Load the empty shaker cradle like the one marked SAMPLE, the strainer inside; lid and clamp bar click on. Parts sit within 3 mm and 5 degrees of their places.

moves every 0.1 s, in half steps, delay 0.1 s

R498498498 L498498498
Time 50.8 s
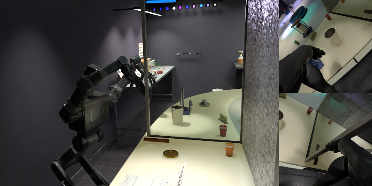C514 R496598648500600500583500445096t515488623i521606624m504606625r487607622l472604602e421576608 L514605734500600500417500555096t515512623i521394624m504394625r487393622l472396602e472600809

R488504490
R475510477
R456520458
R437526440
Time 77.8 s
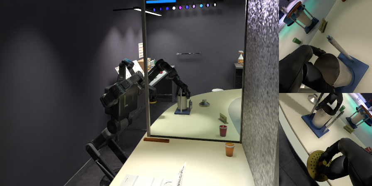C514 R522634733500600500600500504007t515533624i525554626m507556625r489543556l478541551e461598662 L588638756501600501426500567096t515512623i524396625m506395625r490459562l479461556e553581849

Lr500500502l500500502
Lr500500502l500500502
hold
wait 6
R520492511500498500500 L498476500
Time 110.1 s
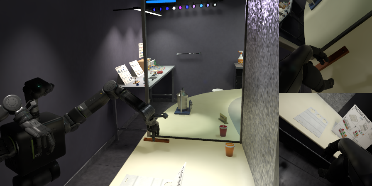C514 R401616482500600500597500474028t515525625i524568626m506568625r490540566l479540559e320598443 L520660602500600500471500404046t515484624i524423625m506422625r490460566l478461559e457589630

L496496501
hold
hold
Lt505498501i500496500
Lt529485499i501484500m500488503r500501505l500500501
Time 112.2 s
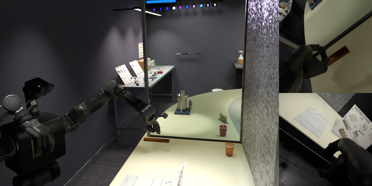C514 R401616482500600500597500474028t515525625i524568626m506568625r490540566l479540559e320598443 L520659602500600500471500404000t533421594i529390621m505460565r490463561l478462555e457589630

L479528508513500496500
L479530508513500496500
L485528507512500498500e510516498
L492526503e512524508
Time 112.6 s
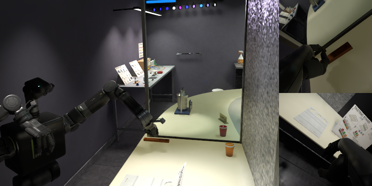C514 R401616482500600500597500474028t515525625i524568626m506568625r490540566l479540559e320598443 L517665604503600508471509405000t533422594i529390621m505460564r490462559l478462554e458589629

L496520503e510522508
hold
hold
hold
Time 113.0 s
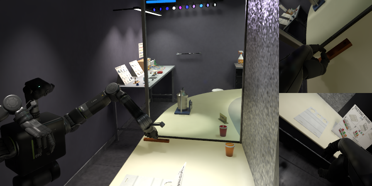C514 R401616482500600500597500474028t515525625i524568626m506568625r490540566l479540559e320598443 L516669605503599510471510405000t533422594i529390621m505460564r490462559l478462554e459593630

hold
L493498485
L488498470
L487498460
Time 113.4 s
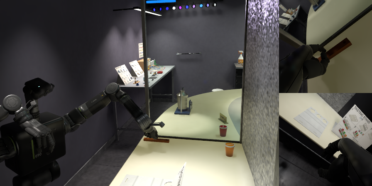C514 R401616483500600500597500474028t515525625i524568626m506568625r490540566l479540559e320598443 L516669603503599510471510405000t533422594i529390621m505460564r490462559l478462554e460592629

L486498458i500501501
L486498458
L485496460e508504476
L486488468e506508491
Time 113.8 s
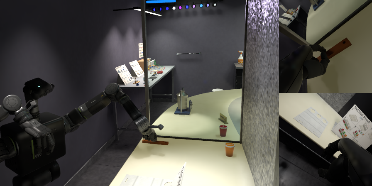C514 R401616482500600500597500474028t515525625i524568626m506568625r490540566l479540559e320598443 L513669594503599510471511405000t533422594i529389621m505460564r490462559l478462554e461591623

L493482481e504508501
L502476500498500500500
L509474519494500501500
L519478539490500502500
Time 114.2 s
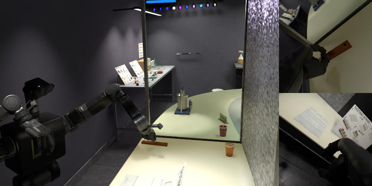C514 R401616482500600500597500474028t515525625i524568626m506568625r490540566l479540559e320598443 L513665591502600509471510405000t533422594i529390622m505460564r490462559l478462554e461593622

L527484550488500502500
L530490552489500504500
L524492542490500502500
L512494524494500501500
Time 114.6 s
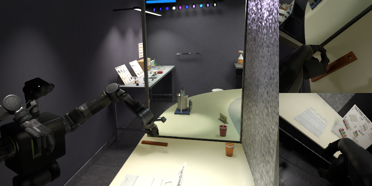C514 R401616483500600500597500474028t515525625i524568626m506568625r490540566l479540559e320598443 L518663600500600501471501404000t533422594i529390622m505460564r490462559l478462554e460593631

hold
L498496500
hold
hold
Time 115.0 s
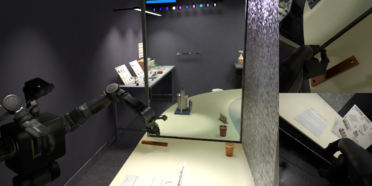C514 R401616482500600500597500474028t515525625i524568626m506568625r490540566l479540559e320598443 L519662602500600500471500404000t533422594i529390622m505460564r490462559l478462554e459594633

Lt499502503m500500501
Lt498515516i499501501m500501513r500500501
Lt493547531i497502502m500490541r500500502l500500501
Lt488574527i496503502m500459556r500500503l501499503
Lt486569513i496503502m501436545r500498506l501500503
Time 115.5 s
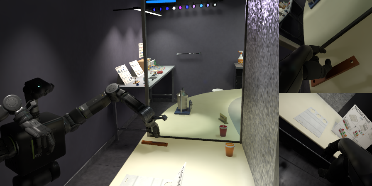C514 R401616482500600500597500474028t515525625i524568626m506568625r490540566l479540559e320598443 L519662602500600500471500404010t529450619i527391623m504458593r490462560l478462555e459594633

Lt488548499m501444520l501499504
Lm500470502l500499503
Lm500490499
Lt499503499r500500501
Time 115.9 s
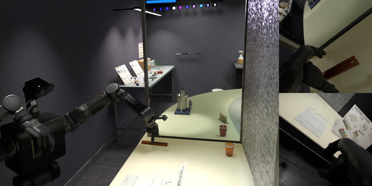C514 R401616482500600500597500474028t515525625i524568626m506568625r490540566l479540559e320598443 L519662602500600500471500404096t516510624i524396625m506395625r490460565l479461559e459594633

L498502498500504500500t500493501i500506501m500506500
L497510494500510500500t500486501i500511501m500512500
L495518495500512500500t500486501i500510500m500512500
L495522497t500489500m500512500
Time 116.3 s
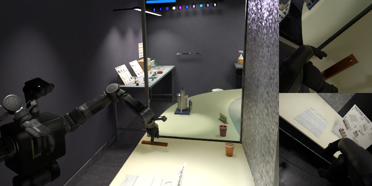C514 R401616482500600500597500474028t515525625i524568626m506568625r490540566l479540559e320598443 L519664602500600500467500406082t515501625i523405627m506403625r490460566l479461560e459594634

L498520498t500489500i500506499m500512500
Lt500487500i500510500m500512500
Lt500495500i500511500m500511500
Lt500497500i500510500m500505500
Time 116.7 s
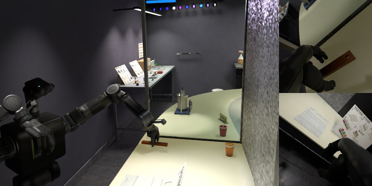C514 R401616482500600500597500474028t515525625i524568626m506568625r490540566l479540559e320598443 L519668601500600500465500406056t515487625i523415626m506418625r490460566l479461560e460596634

Lt500498500i500504500m500503500
Li500503500
Lt499500500m500502500
Lt500495499i500504499m500504499r500499499l500500499
Lt500498500i500503500m500503500r500499500l501500500
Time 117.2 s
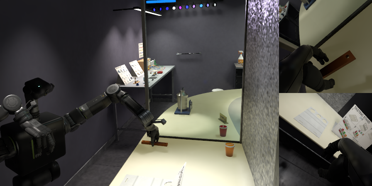C514 R401616482500600500597500474028t515525625i524568626m506568625r490540566l479540559e320598443 L519667601500600500465500406048t515485625i523423626m506423625r490460566l478461560e460596634

Lt500493500i500508500m500507500
Lt500489500i500511500m500511500r500500501
Lt500489500i500512500m500512500
Lt500489500i500512500m500512500
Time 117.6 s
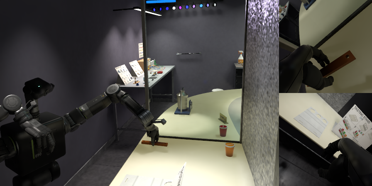C514 R401616482500600500597500474028t515525625i524568626m506568625r490540566l479540559e320598443 L519667601500600500465500406028t515476624i523433625m506433625r490459566l479461560e460596634

Lt500490500i500505500m500505500
Lt500497499i500501499m500501499
Lt501492497i499502498m500502498r500500498l500500498
Lt501488496i499506498m500505497r500500497l500500497
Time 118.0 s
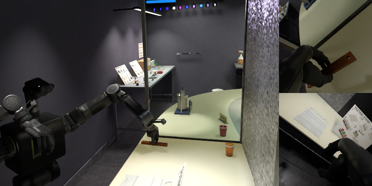C514 R401616482500600500597500474028t515525625i524568626m506568625r490540566l479540559e320598443 L519667601500600500465500406021t515473625i524437626m506437626r490460566l479461560e460596634

Lt501488496i499506498
Lt501487496i499508498m500507497r500500497l501500497
Lr500500497
Lt501487497l501499498
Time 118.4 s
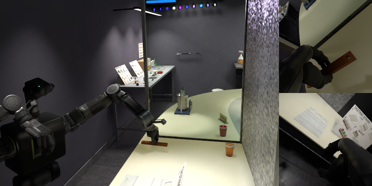C514 R401616482500600500597500474028t515525625i524568626m506568625r490540566l479540559e320598443 L519667601500600500465500406019t515471624i524437625m506437625r490460562l479461556e460596634

Lr500500497l500500498
L498492500
L498478500r500500497l500500498
L492460499500502500500
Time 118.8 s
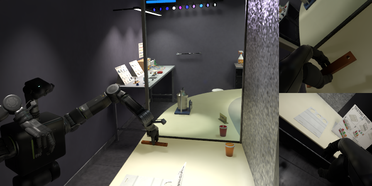C514 R401616482500600500597500474028t515525625i524568626m506568625r490540566l479540559e320598443 L519667601500600500465500406019t515472624i524437625m507437625r491460559l479461554e460596634

L475446494500512500500
L456442492500524500500r499499499l500499499
L443444488500534500500
L437450487500538500500
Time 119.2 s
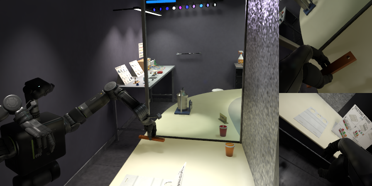C514 R401616482500600500597500474028t515525625i524568626m506568625r490540566l479540559e320598443 L513657600500600500455500411019t515472624i524437625m507437625r490459557l479460552e456592638

L432454486500538500500r500499499l500499499
L432456486500538500500
L432458484500538500500
L432458484500538500500r500498499e475508541
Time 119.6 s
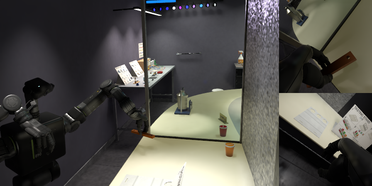C514 R401616483500600500597500474028t515525625i524568626m506568625r490540566l479540559e320598443 L500648597500600500433500426019t515472624i524437625m507437625r490458557l478459551e449590648

L430456484500538500500
L426454485500538502500
L420448484500538502500e463488529
L416446483500538502500e458480526
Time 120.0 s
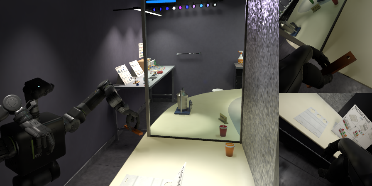C514 R401616483500600500597500474028t515525625i524568626m506568625r490540566l479540559e320598443 L486640594500600500416500446019t515472624i524437625m507437625r490457556l478459551e444591656

L418448482500538500500e462486525
L420454486500538500500
L425458487500538502500
L425458487500538502500
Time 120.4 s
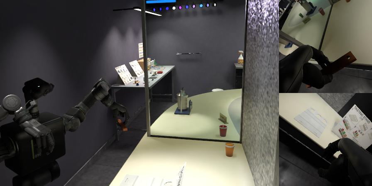C514 R401616483500600500597500474028t515525625i524568626m506568625r490540566l479540559e320598443 L469630591501600500404501471019t515472624i524437625m507437625r490457556l478459551e436589661

L427458487500538502500
L429460488500538502500
L439466489498532502500
L454474490498524502500
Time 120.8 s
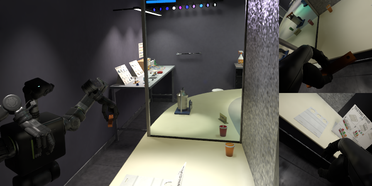C514 R401616483500600500597500474028t515525625i524568626m506568625r490540566l479540559e320598443 L455622589501600500400501497019t515472624i524437625m507437625r490457556l478459551e431589665

L475486494500514502500
hold
hold
hold
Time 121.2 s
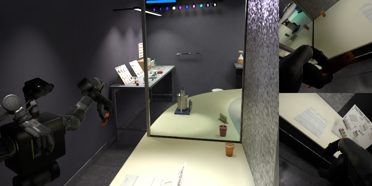C514 R401616483500600500597500474028t515525625i524568626m506568625r490540566l479540559e320598443 L450620588500600500400500505019t515472624i524437625m507437625r490457556l478459551e430589666

hold
hold
L504500497
hold
hold
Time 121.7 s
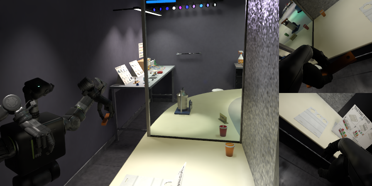C514 R401616483500600500597500474028t515525625i524568626m506568625r490540566l479540559e320598443 L451620588500600500400500505019t515472624i524437625m507437625r490457556l478459551e430589666

hold
hold
B500502500
B499507500
B499515501
